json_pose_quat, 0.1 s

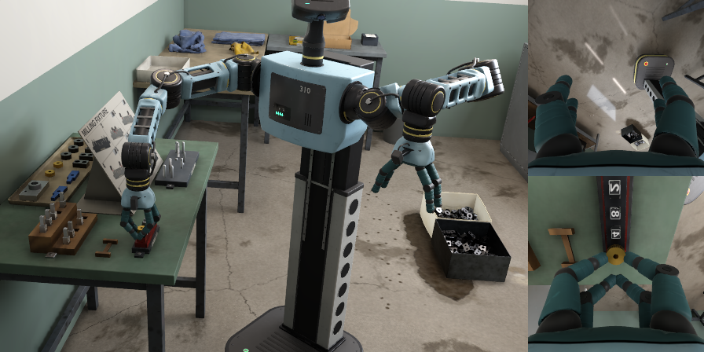R 580 -145 70, 1 0 -100, -60 80 0, 17, tips 18 -16 130, 19 17 130, -19 5 130, -19 -5 130. L 330 473 317, 0 0 -100, 0 -100 0, 112, tips 19 66 131, 19 -66 131, -19 -66 131, -19 66 131. Base. Camera 1428 948 867, -71 -57 -41, -64 76 5
{"right": {"position": [0.580, -0.145, 0.070], "rotation": [0.002, -0.319, 0.948, -0.001], "gripper": 0.017, "thumb": [0.018, -0.016, 0.130], "index": [0.019, 0.017, 0.130], "middle": [-0.019, 0.005, 0.130], "ring": [-0.019, -0.005, 0.130]}, "left": {"position": [0.330, 0.473, 0.317], "rotation": [0.001, 1.000, 0.000, -0.001], "gripper": 0.112, "thumb": [0.019, 0.066, 0.131], "index": [0.019, -0.066, 0.131], "middle": [-0.019, -0.066, 0.131], "ring": [-0.019, 0.066, 0.131]}, "base": [0.000, 0.000, 0.000]}

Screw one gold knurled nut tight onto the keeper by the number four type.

{"right": {"position": [0.578, -0.147, 0.070], "rotation": [0.000, -0.318, 0.948, -0.003], "gripper": 0.010, "thumb": [0.018, -0.017, 0.130], "index": [0.019, 0.018, 0.130], "middle": [-0.019, 0.006, 0.130], "ring": [-0.019, -0.006, 0.130]}, "left": {"position": [0.329, 0.473, 0.318]}}
